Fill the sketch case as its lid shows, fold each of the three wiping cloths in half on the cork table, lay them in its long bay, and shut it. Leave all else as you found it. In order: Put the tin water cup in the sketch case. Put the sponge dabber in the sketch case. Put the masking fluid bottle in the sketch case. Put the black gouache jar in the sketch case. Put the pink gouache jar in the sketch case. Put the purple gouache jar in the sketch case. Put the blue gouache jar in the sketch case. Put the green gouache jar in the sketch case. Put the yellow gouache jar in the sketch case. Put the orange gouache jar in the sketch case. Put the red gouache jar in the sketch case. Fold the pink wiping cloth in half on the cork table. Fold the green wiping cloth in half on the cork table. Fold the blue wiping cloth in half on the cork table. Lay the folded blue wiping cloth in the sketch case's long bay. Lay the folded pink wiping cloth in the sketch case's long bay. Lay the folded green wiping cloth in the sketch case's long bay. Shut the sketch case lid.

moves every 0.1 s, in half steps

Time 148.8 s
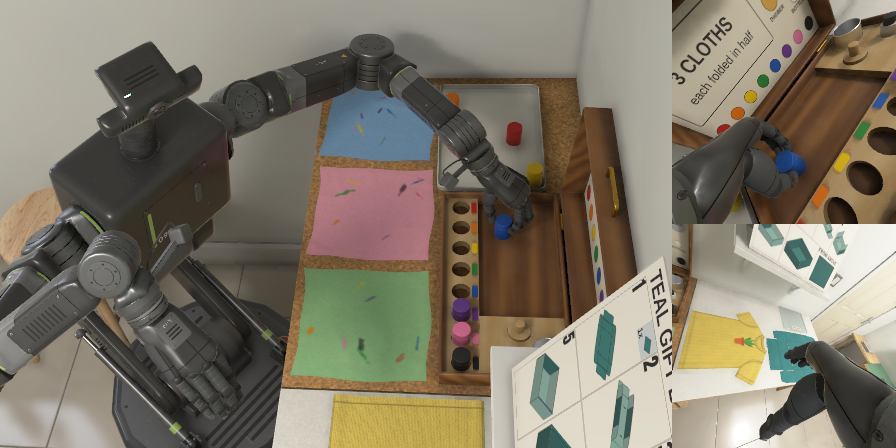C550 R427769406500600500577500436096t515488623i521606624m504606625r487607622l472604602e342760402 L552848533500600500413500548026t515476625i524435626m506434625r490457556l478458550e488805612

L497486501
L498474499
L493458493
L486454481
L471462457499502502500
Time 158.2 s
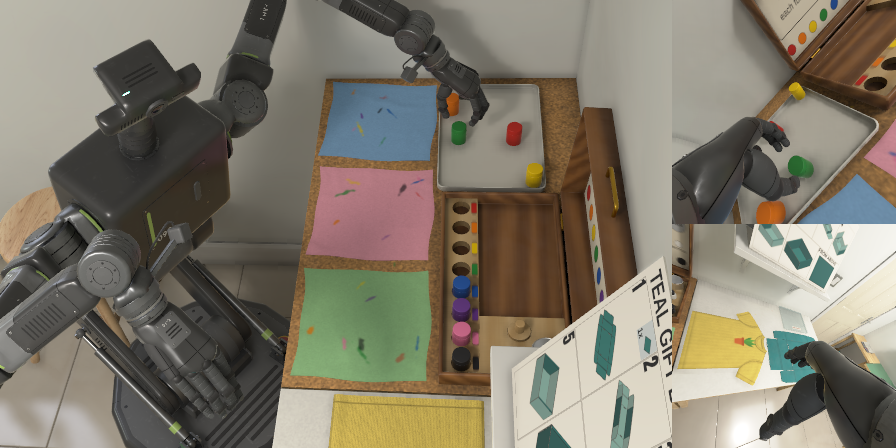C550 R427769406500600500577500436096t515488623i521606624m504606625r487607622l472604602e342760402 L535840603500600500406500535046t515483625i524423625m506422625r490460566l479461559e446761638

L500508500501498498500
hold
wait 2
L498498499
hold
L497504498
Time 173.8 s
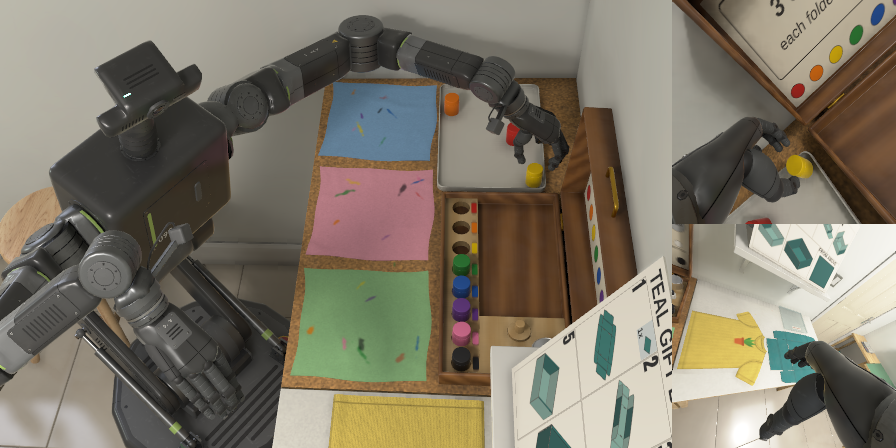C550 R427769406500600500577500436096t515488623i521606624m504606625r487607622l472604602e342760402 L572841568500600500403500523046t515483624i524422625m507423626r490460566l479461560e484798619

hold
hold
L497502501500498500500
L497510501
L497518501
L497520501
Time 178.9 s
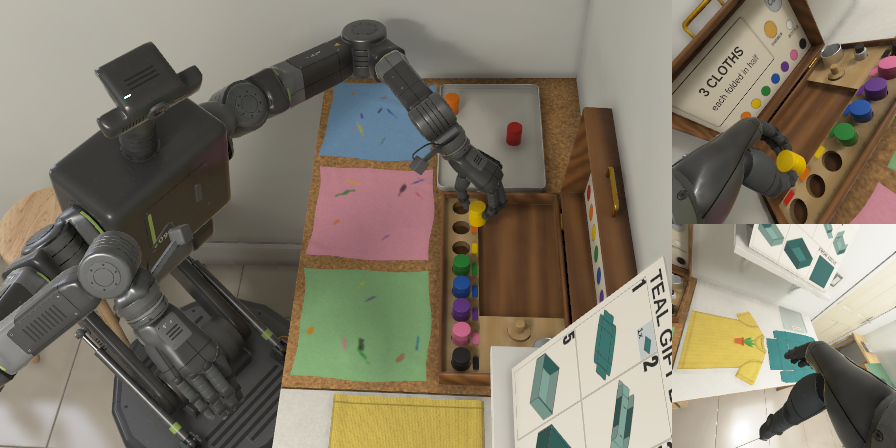C550 R427769406500600500577500436096t515488623i521606624m504606625r487607622l472604602e343760402 L536835531501600500413500549026t515475624i524434626m506434625r490457556l478458550e486799617

L440512432499516502500e521540461
L460524455500510500500
L478532476500506500500
L493530493
L497520498
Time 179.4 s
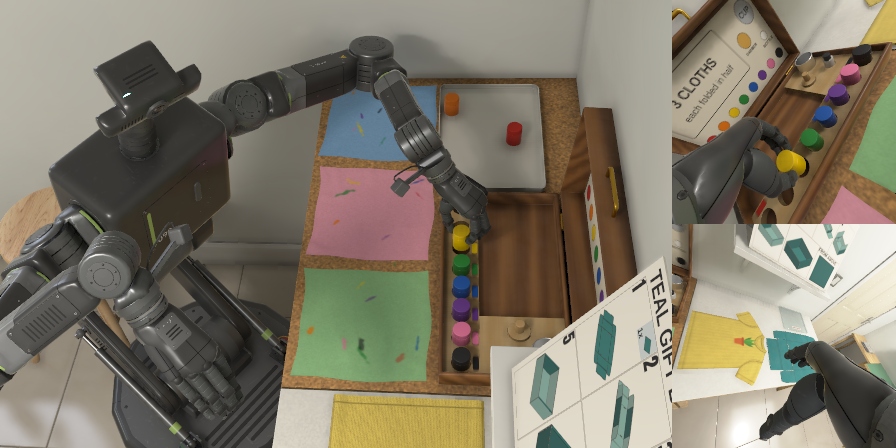C550 R427769406500600500577500436096t515488623i521606624m504606625r487607622l472604602e342760402 L529841523500600500416500555026t515475624i524434626m506434625r490457556l478458550e488806612

L499508502
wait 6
L499498502
hold
hold
hold
L497500501
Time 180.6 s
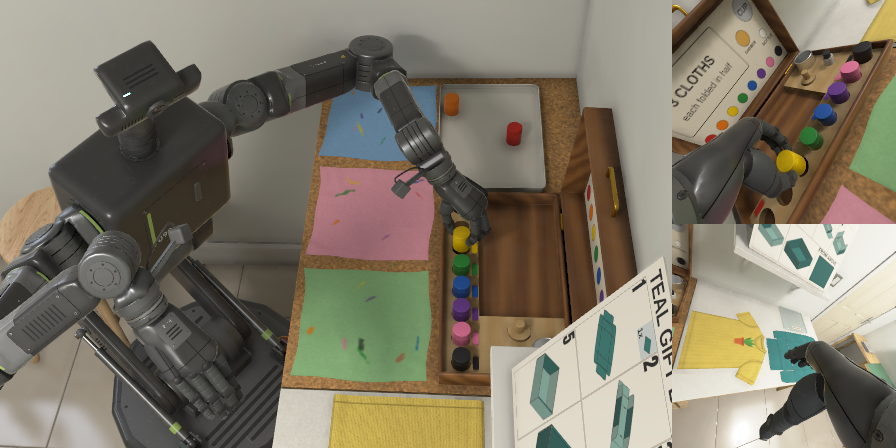C550 R427769406500600500577500436096t515488623i521606624m504606625r487607622l472604602e342760402 L530843523500600500416500555026t515475624i524434626m506434625r490457556l478458550e488806612

L497502501
L497504501
L500504500
L500504500
L499504502
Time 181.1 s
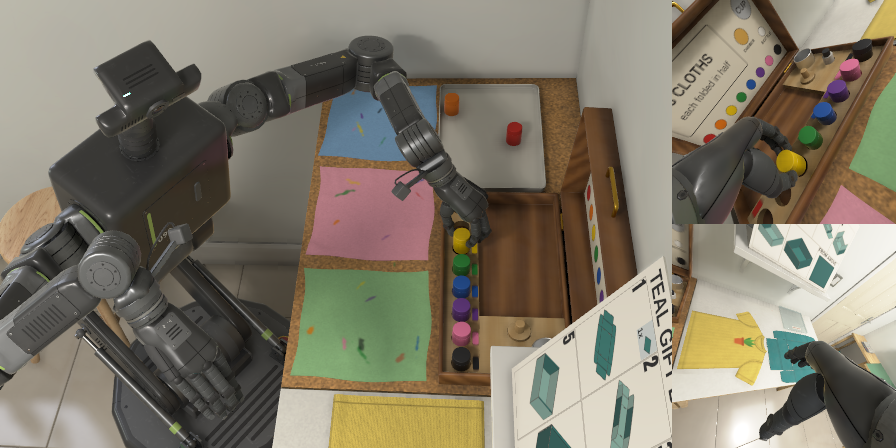C550 R427769406500600500577500436096t515488623i521606624m504606625r487607622l472604602e342760402 L530844523500600500416500555026t515475624i524434626m506434625r490457556l478458550e488806612

L497506501
L497506501
L498508499
L497508501
L497508501
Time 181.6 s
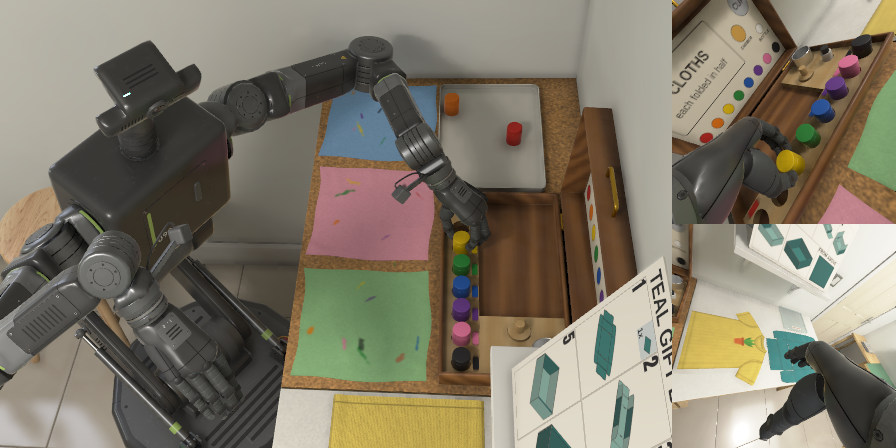C550 R427769406500600500577500436096t515488623i521606624m504606625r487607622l472604602e342760402 L529846523500600500416500555026t515475624i524434626m506434625r490457556l478458550e487807612

L497508501
L500506500
L500506500
L499506502
L497506501
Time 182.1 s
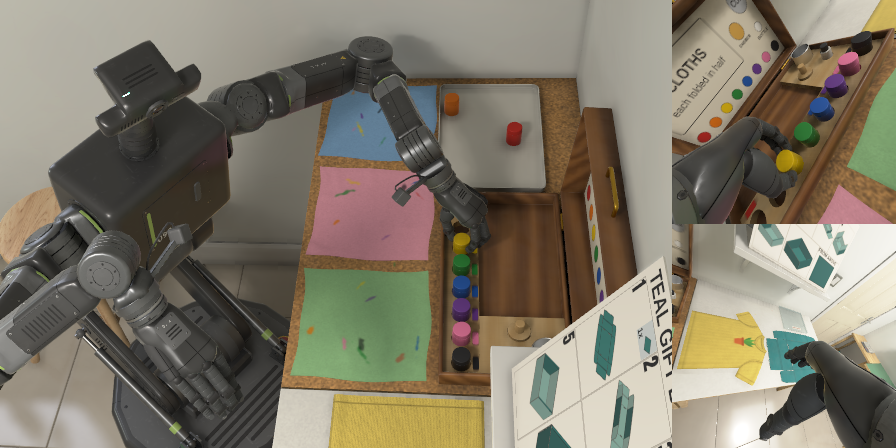C550 R427769406500600500577500436096t515488623i521606624m504606625r487607622l472604602e342760402 L530848523500600500416500555026t515475624i524434626m506434625r490457556l478458550e487807612

L497496501
hold
hold
hold
hold
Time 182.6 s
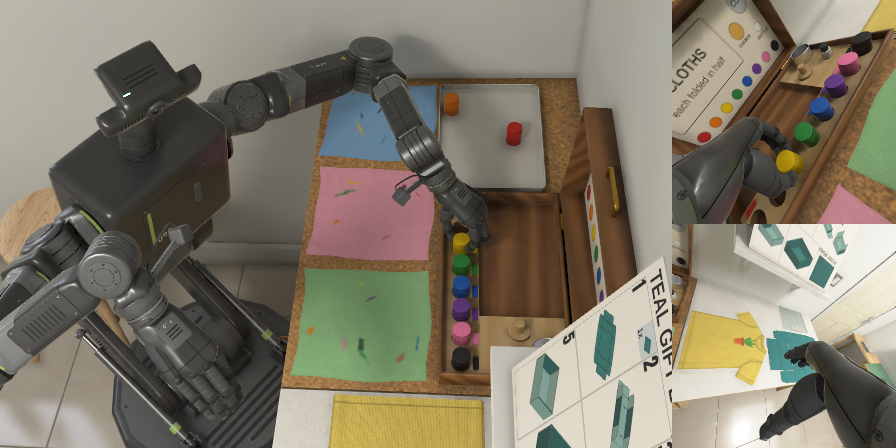C550 R427769406500600500577500436096t515488623i521606624m504606625r487607622l472604602e342760402 L530848523500600500416500555026t515475624i524434626m506434625r490457556l478458550e487807612

hold
Lt500491498i500504499m500504499
Lt500501500i500501500m500501500
Li500499500m500499500
Lt500501500i500498500m500498500
Lt500501500i500497500m500497500
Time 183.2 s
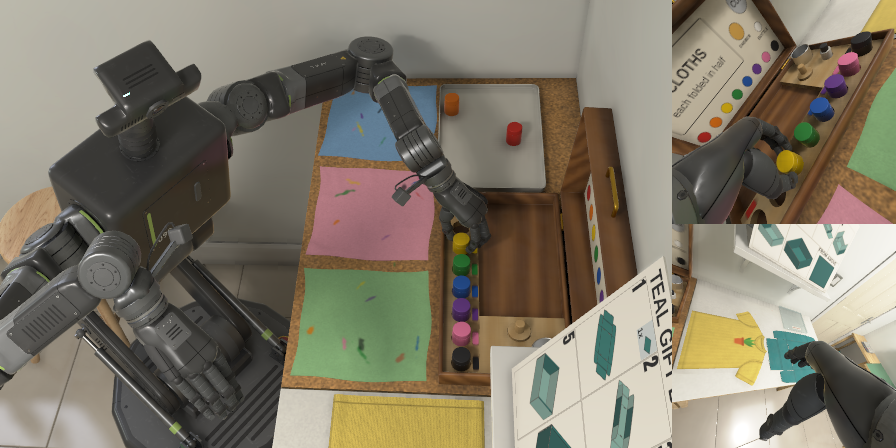C550 R427769406500600500577500436096t515488623i521606624m504606625r487607622l472604602e342760402 L530848523500600500416500555030t514477624i524432626m506432625r490457556l478458550e487807612

Lt500502500i500497500m500497500
Lt501507500i500493500m500493500r500501504l500501503
Lt501505500
Lr500502507l501502506
Ll500501503
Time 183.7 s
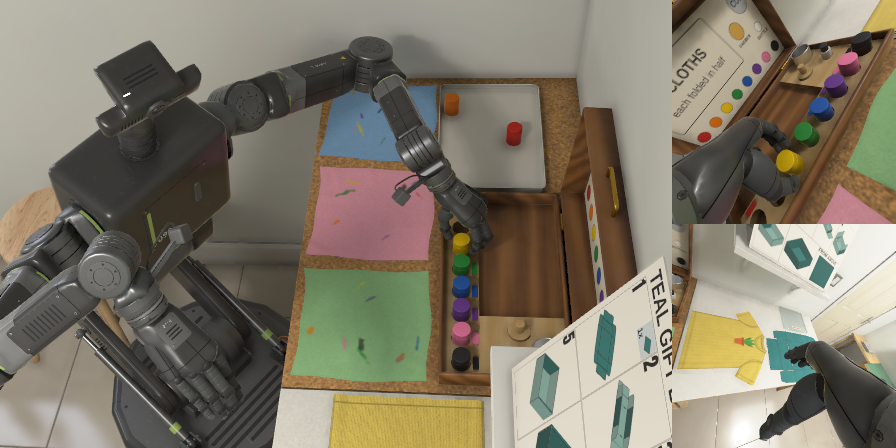C550 R427769406500600500577500436096t515488623i521606624m504606625r487607622l472604602e342760402 L530848523500600500416500555043t515483624i524425626m506425626r490458560l478459554e487807612

Lr500500503
Lr500500502l501501503
Lt500499500r500500502
Ll501501503
L499496502r500500502
L497492501r500501501l500500501
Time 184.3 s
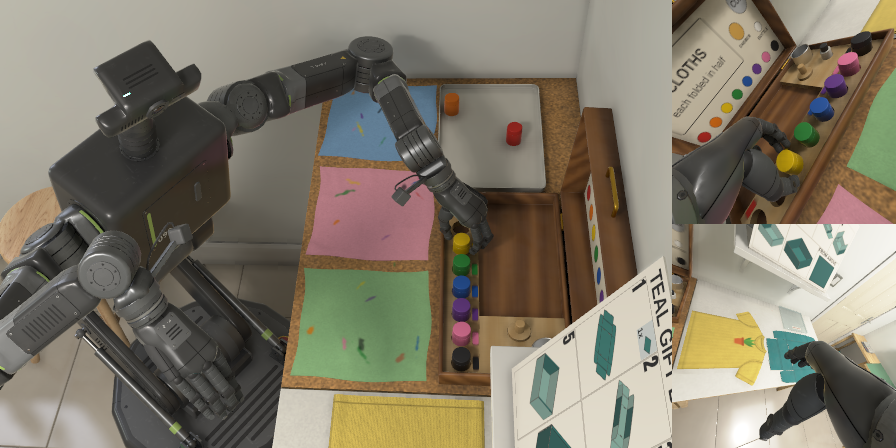C550 R427769406500600500577500436096t515488623i521606624m504606625r487607622l472604602e342760402 L530848523500600500416500555043t515482624i524424626m507425626r490459565l479461559e487807612

L497484501
L497476501
L499468502
L499466502
L498472499
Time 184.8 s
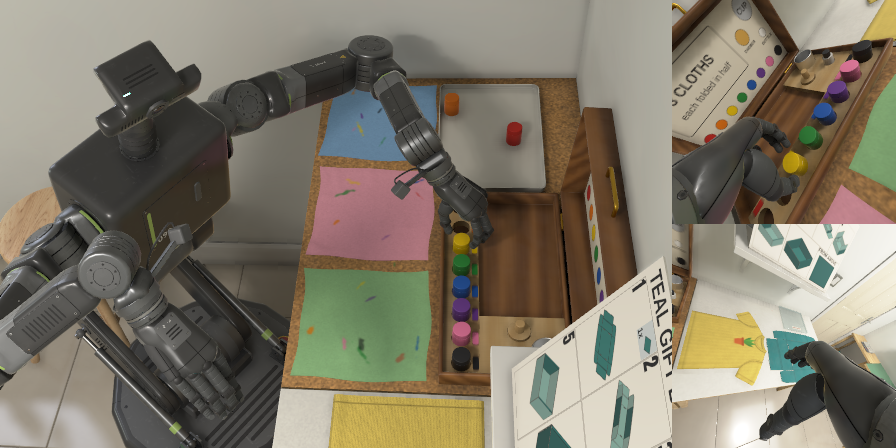C550 R427769406500600500577500436096t515488623i521606624m504606625r487607622l472604602e342760402 L529842523500600500416500555043t515482624i524424626m507424626r490460566l479461559e488806612

L497484501
hold
hold
hold
L501486503t500502500i500498500m500498500
L499472509
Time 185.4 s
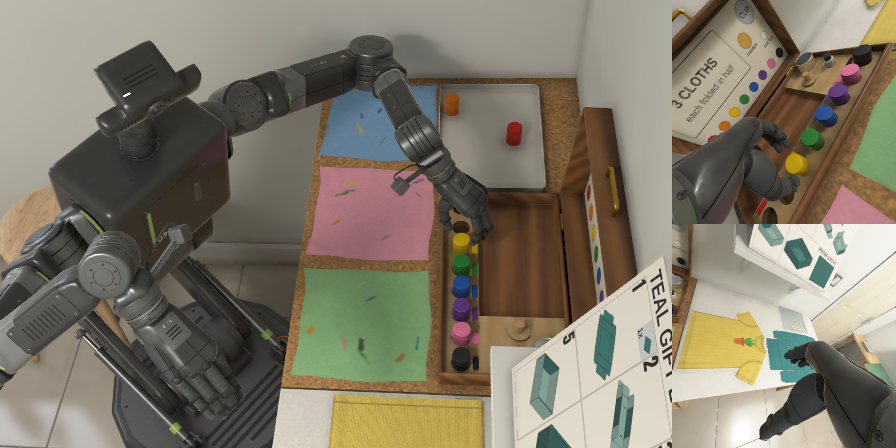C550 R427769406500600500577500436096t515488623i521606624m504606625r487607622l472604602e342760402 L529840523500600500416500555043t515482624i524424626m507424626r490460566l479461559e488805612

L501460524500498500500
L499460545500496500500
L501470572500492500500
L501484594500490500500
L501494611500490500500
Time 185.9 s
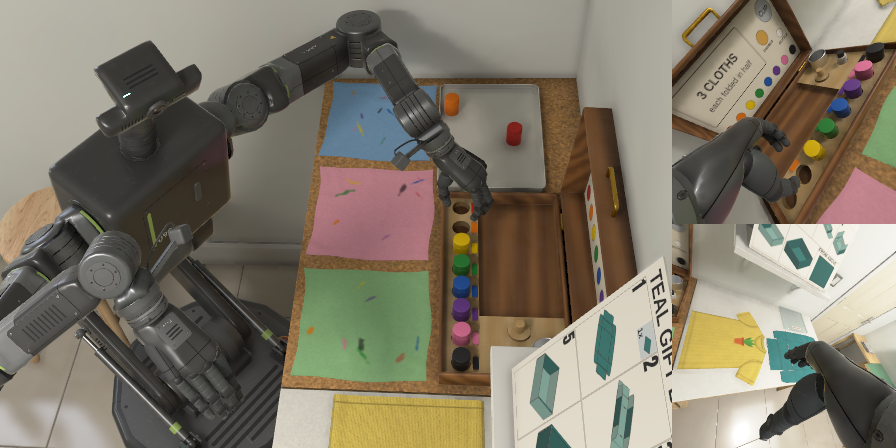C550 R427769406500600500577500436096t515488623i521606624m504606625r487607622l472604602e342760402 L530833535500600500414500551046t515484624i524423626m507423626r490460566l479461559e482793622

L503496616500490500500e412354562
L503496616500488500500e411372545
L503496616500488500500e414398532
L502496618500488500500
L502498618500488500500
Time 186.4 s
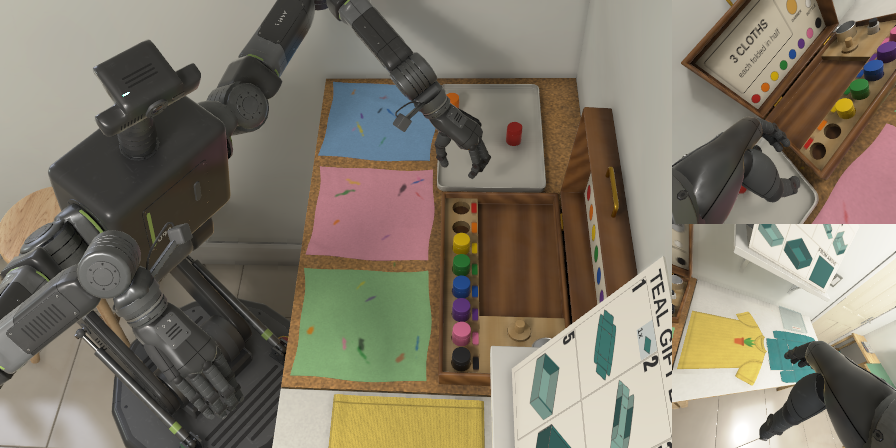C550 R427769406500600500577500436096t515488623i521606624m504606625r487607622l472604602e342760402 L531833563500600500410500543046t515484624i524423626m507423626r490460566l479461559e461764633

L502498618500488500500
L504498618500488500500
L503498619500488500500
L503498616500488500500
L503498616502490501500
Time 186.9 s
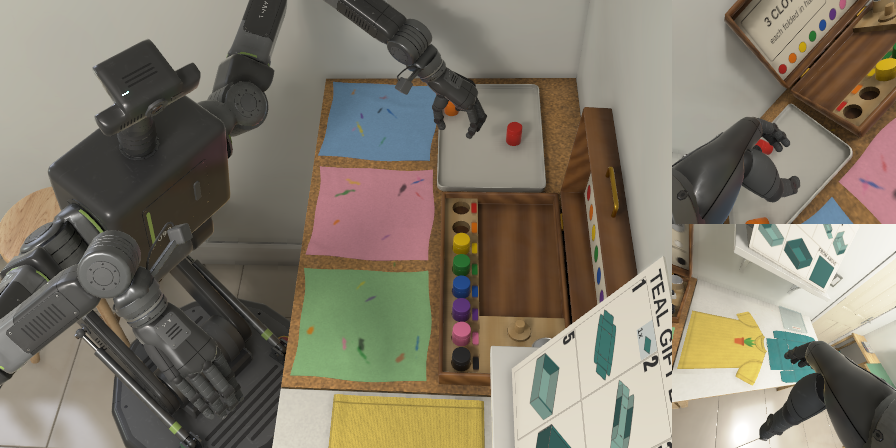C550 R427769406500600500577500436096t515488623i521606624m504606625r487607622l472604602e342760402 L532833591500600499406500534046t515484624i524423626m507423626r490460566l479461559e447755636

L503498616502490501500
L504498618502488501500
L502500614500488500500
L503506602501490498500
L501516587501492498500
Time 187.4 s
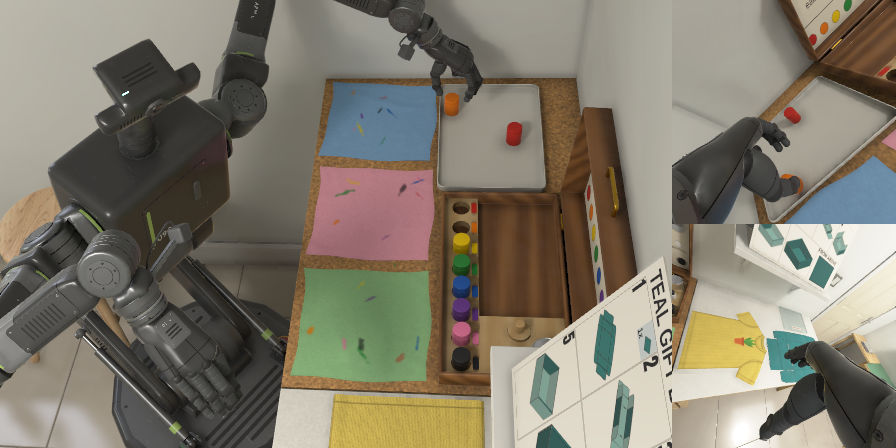C550 R427769406500600500577500436096t515488623i521606624m504606625r487607622l472604602e342760402 L533834618500600499403500525046t515484624i524423626m507423626r490460566l479461559e438760640

L500528558
L501536534502496501500
L500532514
L501520506
L498508499
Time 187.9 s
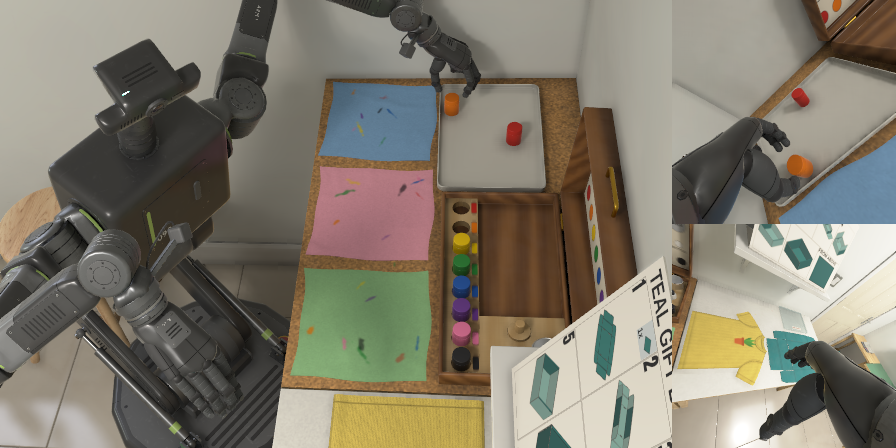C550 R427769406500600500577500436096t515488623i521606624m504606625r487607622l472604602e342760402 L533841627500600500403500522046t515484624i524423626m507423626r490460566l479461559e438765641

hold
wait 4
L499498497
L501498496
hold
hold
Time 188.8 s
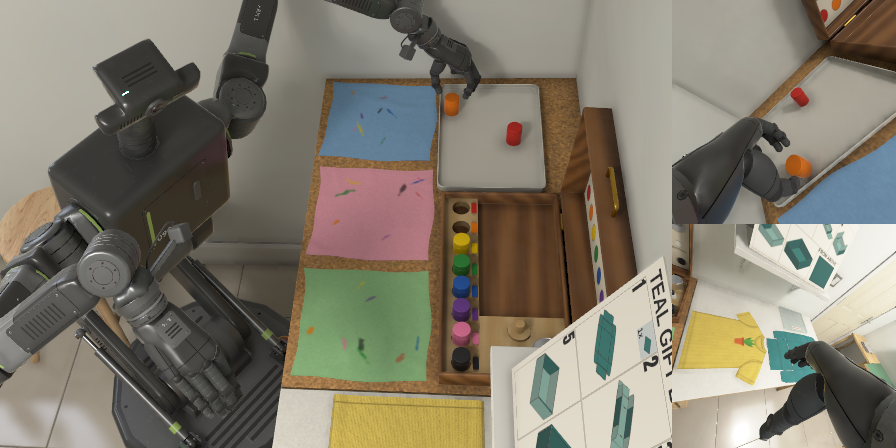C550 R427769406500600500577500436096t515488623i521606624m504606625r487607622l472604602e342760402 L534841626500600500403500522046t515484624i524423626m507423626r490460566l479461559e439764641

hold
L498502499
L498508499
L498516499
L498520499
L498520499
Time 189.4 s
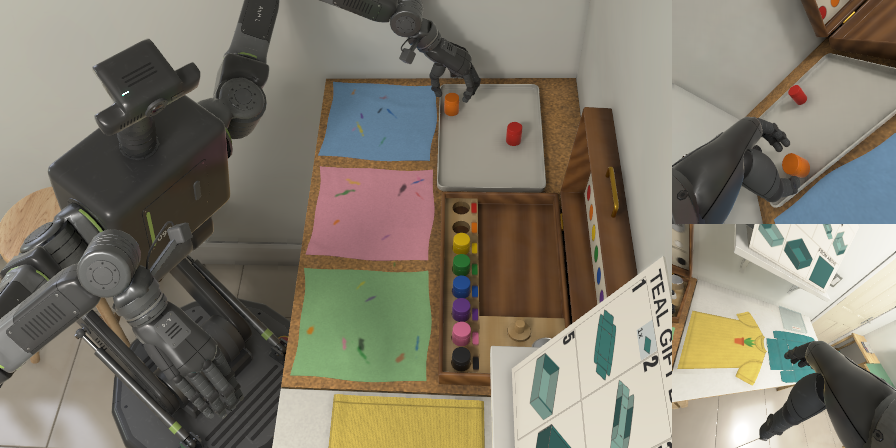C550 R427769406500600500577500436096t515488623i521606624m504606625r487607622l472604602e342760402 L533844626500600500403500523046t515484624i524423626m507423626r490460566l479461559e439765641

L498520499
L498516499
L498510499
L498504499
hold
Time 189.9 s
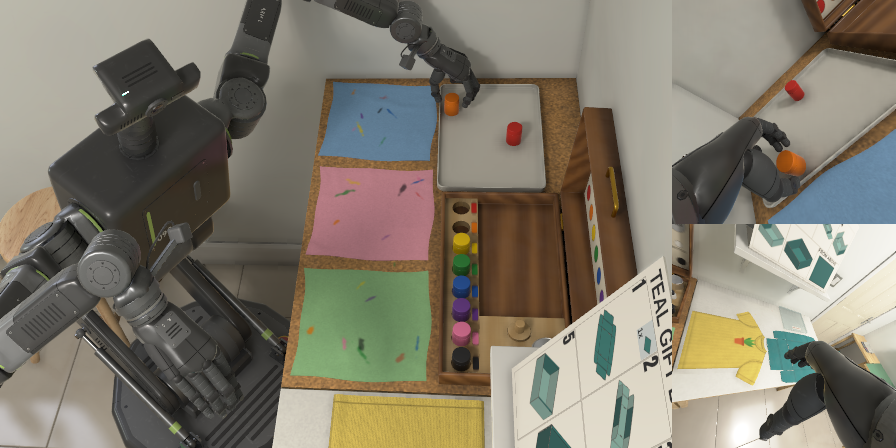C550 R427769406500600500577500436096t515488623i521606624m504606625r487607622l472604602e342760402 L533848626500600500403500522046t515484624i524423626m507423626r490460566l479461559e440766642

hold
hold
Lt500494500i500506500m500506500
hold
Li500506500m500506500
Lt500496500i500506500m500506500
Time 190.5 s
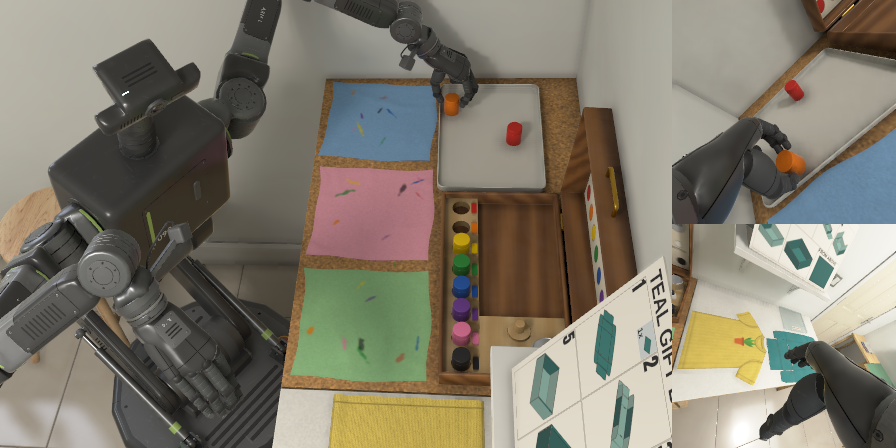C550 R427769406500600500577500436096t515488623i521606624m504606625r487607622l472604602e342760402 L533848626500600500403500523035t515478624i524429626m506429626r490460566l479461559e440766642

Lt500496500i500506500m500506500
Lt500496500i500506500m500506500
Lt500501500i500506500m500501500
Lt500496499i499503499m500503499
Lt501489497i499505498m500505497r500499498l500499498
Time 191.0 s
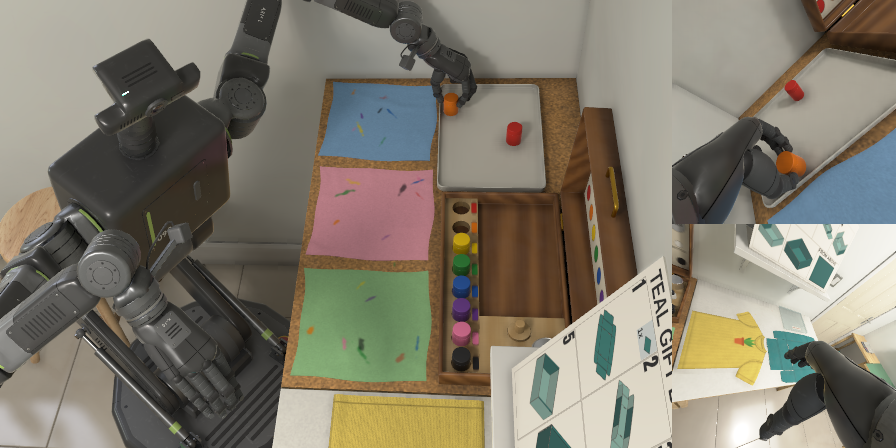C550 R427769406500600500577500436096t515488623i521606624m504606625r487607622l472604602e342760402 L533848626500600500403500523029t515478625i524435626m507433626r490460566l479461559e440766642

Lt501482496i499506498m499507497r500500497
Lt501486497i499505499m499505498l501500497
Lm500506498r500500497l501500498
Li499506498r500500497l501500498
Lr500500497l500500498
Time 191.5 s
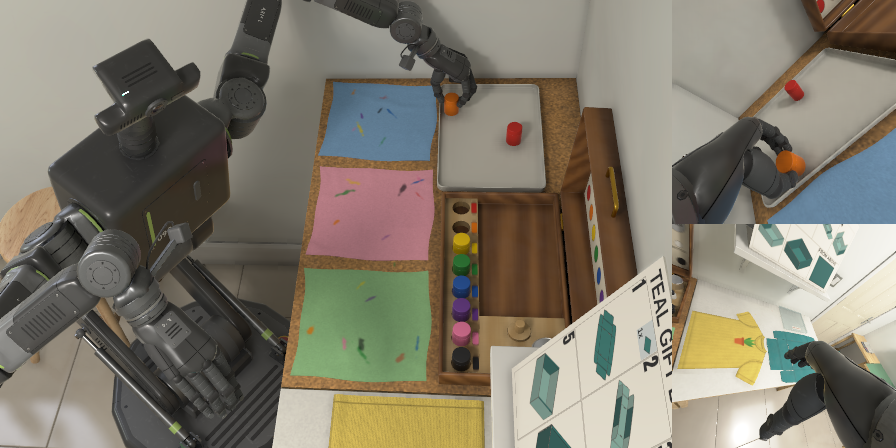C550 R427769406500600500577500436096t515488623i521606624m504606625r487607622l472604602e342760402 L533848626500600500403500522027t515476624i524434625m507433625r490460561l479460556e440766642

hold
Lr500500497l500500498
hold
Lr500499497l500499498
hold
hold
Lr499499499l500499499
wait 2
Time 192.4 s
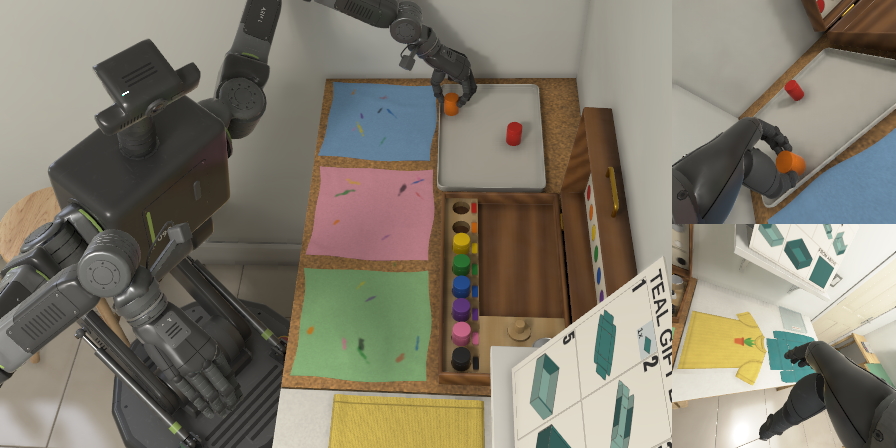C550 R427769406500600500577500436096t515488623i521606624m504606625r487607622l472604602e342760402 L533848626500600500403500522027t515476624i524435625m507433625r490458556l478458551e440766642

Lr500498499l500499499
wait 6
L498494499
L498492499
L501490498
L501490498
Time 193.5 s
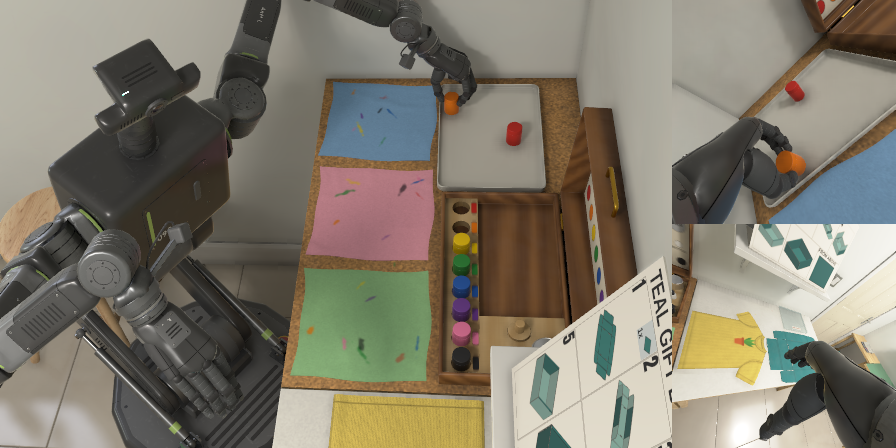C550 R427769406500600500577500436096t515488623i521606624m504606625r487607622l472604602e342760402 L533847626500600500403500523027t515476624i524435625m507433625r490457556l478458551e440766642

L498490499
L498490499
hold
hold
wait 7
L498484499
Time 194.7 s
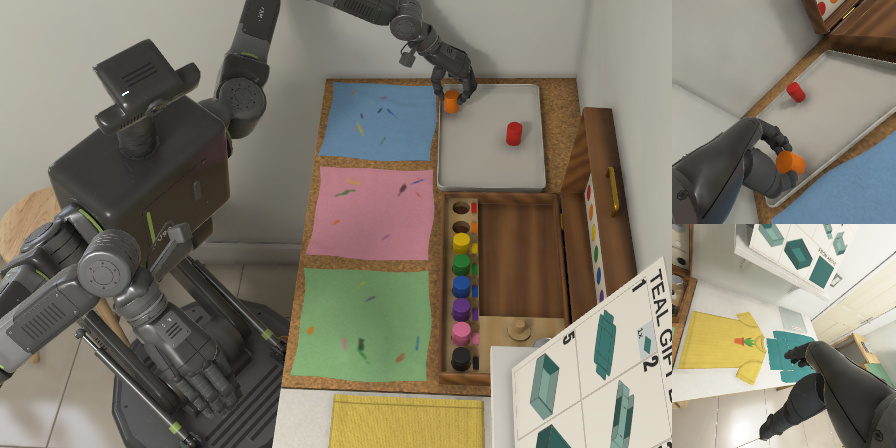C550 R427769406500600500577500436096t515488623i521606624m504606625r487607622l472604602e342760402 L533846626500600500403500522027t515476624i524435625m507433625r490457556l478458551e440766642

L499472497
L502456487500502500500
L506454473500504500500
L516462443500506500500
L521480416500508500500
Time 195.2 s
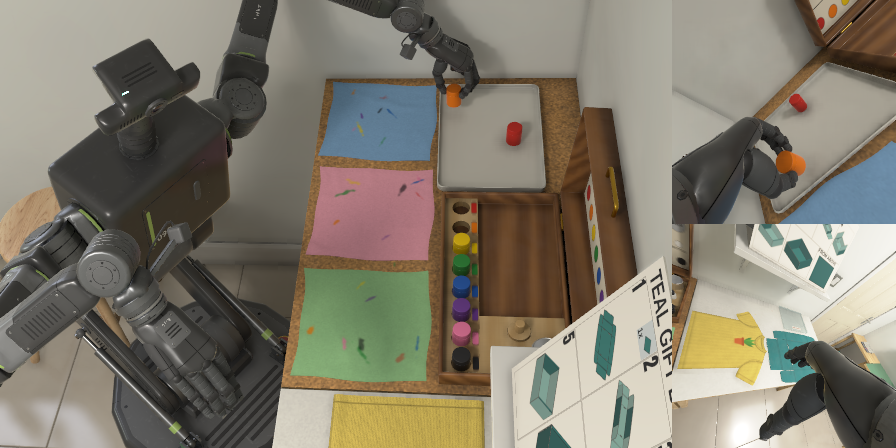C550 R427769406500600500577500436096t515488623i521606624m504606625r487607622l472604602e342760402 L535838622500600500403500524027t515476624i524435625m507433625r490457556l478458551e439763641

L522494393500512500500
L517498387500512500500
L506496382500512500500
L494496381500512500500
L488496380498514499500
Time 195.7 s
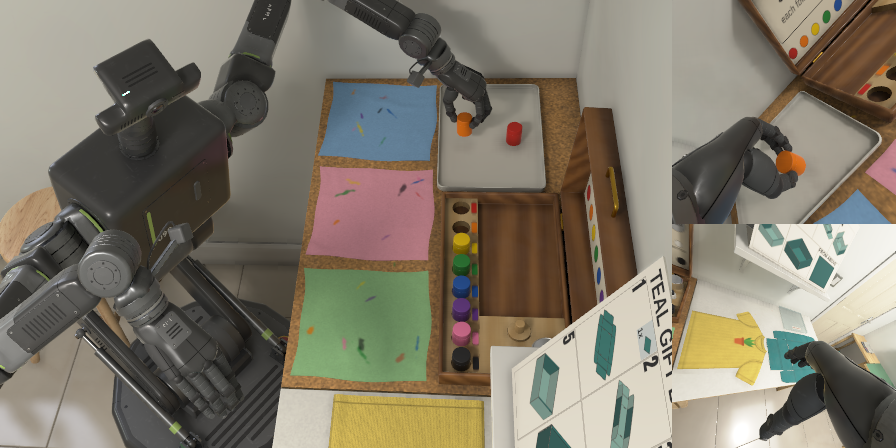C550 R427769406500600500577500436096t515488623i521606624m504606625r487607622l472604602e342760402 L537838596500600500406500534027t515476624i524435625m507433625r490457556l478458551e450760636

L485498380498514499500
L485498380498514499500
L485498380500514500500e550538490
L485496380500514500500t502486497e555552488
L485496380500514500500
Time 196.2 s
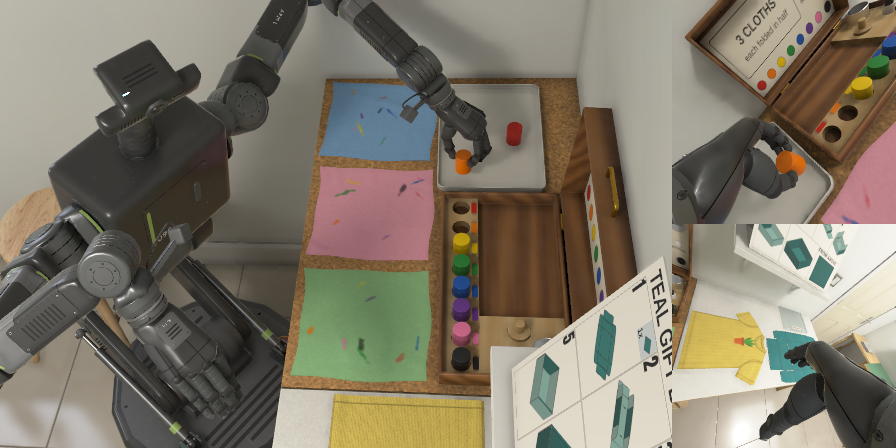C550 R427769406500600500577500436096t515488623i521606624m504606625r487607622l472604602e342760402 L534838568500600500410500544027t515476624i524435625m507433625r490457556l478458551e461766633

L485496380498514499500
L486498383498512499500
L486498393500512500500
L488502409500510500500
L491512434500508500500
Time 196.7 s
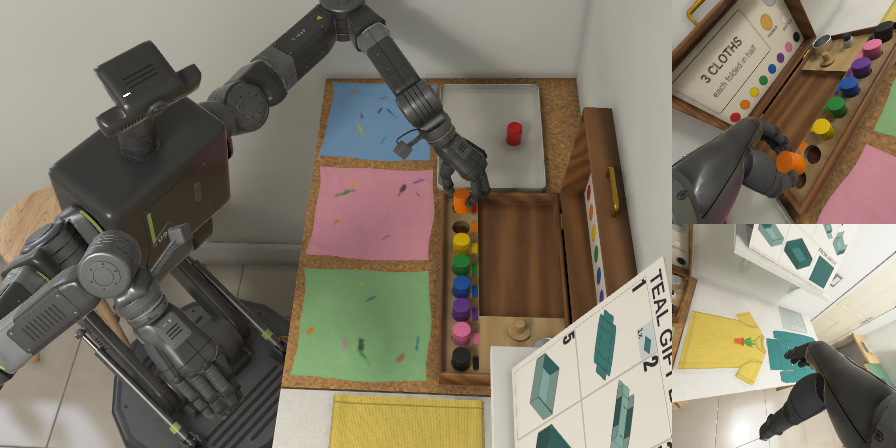C550 R427769406500600500577500436096t515488623i521606624m504606625r487607622l472604602e342760402 L531838542500600500415500553026t516475624i524435625m507433625r490457556l478458551e477785626

L494522455t501485496i499507498m499507498
L496520476
L497516491
hold
hold
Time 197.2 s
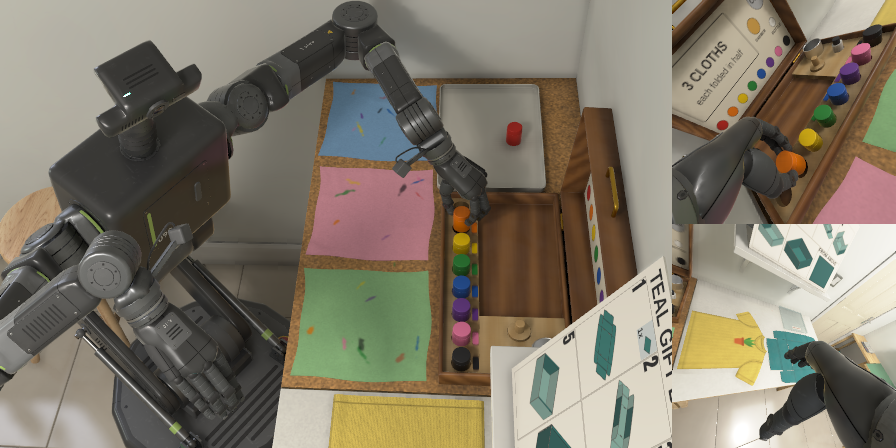C550 R427769406500600500577500436096t515488623i521606624m504606625r487607622l472604602e342760402 L530842535500600500416500554026t516475624i524434625m506433625r490457556l478458551e481792623

hold
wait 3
L498498503
hold
Lt500485496
hold
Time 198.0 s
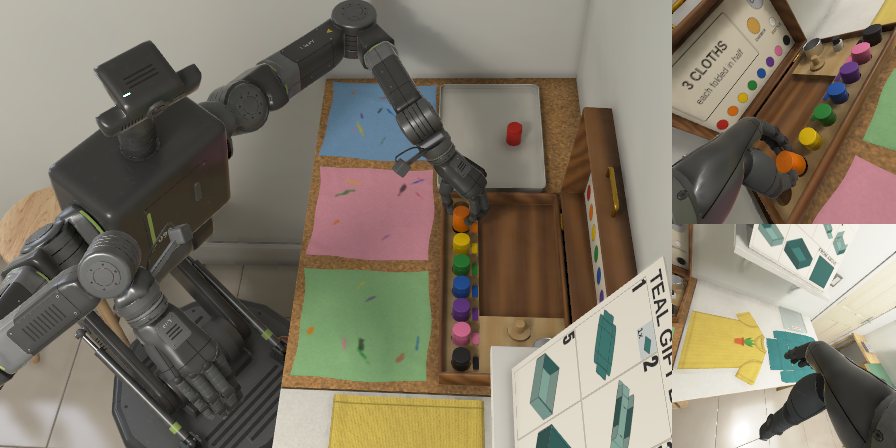C550 R427769406500600500577500436096t515488623i521606624m504606625r487607622l472604602e342760402 L530842536500600500416500554026t516475624i524434625m506433625r490457556l478458551e481791623

hold
hold
L499498502
L499500502
L499502502
L497504501
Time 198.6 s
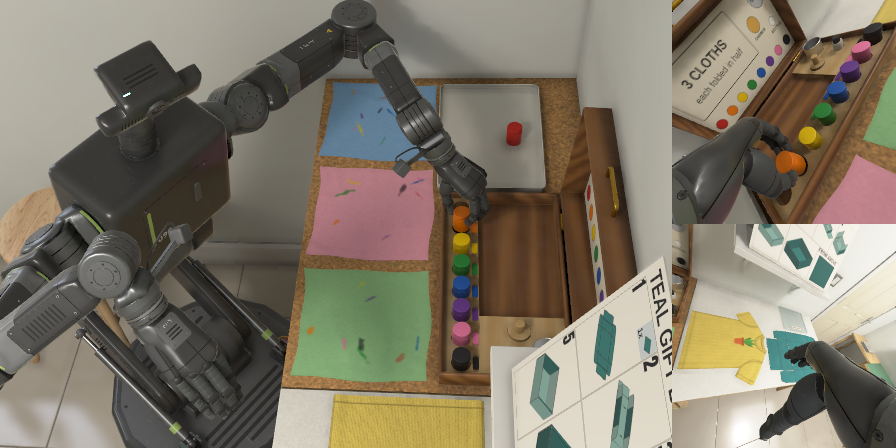C550 R427769406500600500577500436096t515488623i521606624m504606625r487607622l472604602e342760402 L530843536500600500416500554026t515475624i524435625m506433625r490457556l478458551e480791623

L497504501t500484496i499508498m500508497
L497506501
L498506499
L498506499t501483496m500509497
L497506501
